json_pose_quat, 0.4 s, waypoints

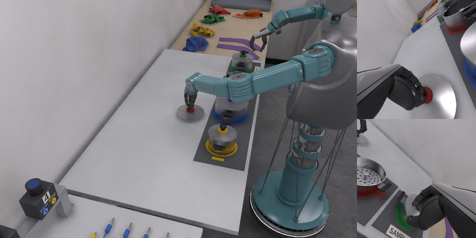R 439 -300 1023, 0 0 -100, 98 17 0, 26, tips 15 26 124, 21 67 125, 4 67 125. L 574 269 905, 0 0 -100, -74 67 0, 20, tips 15 -29 124, 22 -66 125, 4 -63 124. Base. Camera -59 1418 1796, 42 -68 -60, -85 -52 0
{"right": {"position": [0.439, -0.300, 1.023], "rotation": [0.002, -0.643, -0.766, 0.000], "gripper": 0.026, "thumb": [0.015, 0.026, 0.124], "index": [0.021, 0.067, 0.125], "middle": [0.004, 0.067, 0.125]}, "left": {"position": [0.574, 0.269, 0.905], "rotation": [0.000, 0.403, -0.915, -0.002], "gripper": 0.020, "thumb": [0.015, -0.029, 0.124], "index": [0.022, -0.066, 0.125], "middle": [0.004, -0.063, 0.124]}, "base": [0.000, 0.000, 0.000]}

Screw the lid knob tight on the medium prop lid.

{"right": {"position": [0.440, -0.299, 1.023]}, "left": {"position": [0.573, 0.270, 0.902], "rotation": [-0.001, 0.131, -0.991, -0.001], "gripper": 0.005, "thumb": [0.016, -0.053, 0.115], "index": [0.020, -0.048, 0.119], "middle": [0.005, -0.055, 0.121]}}
